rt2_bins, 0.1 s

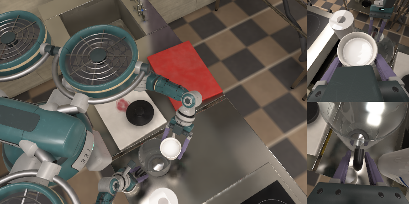R 275 33 129, 28 46 -84, 85 -52 0, 37. L 382 122 258, -17 -66 -73, -97 26 0, 70. Camera 464 -136 1204, -20 42 -89, 96 28 -8

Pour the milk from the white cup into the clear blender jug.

0 129 129 125 128 128 128 137 128 127 128 129 127 126 64
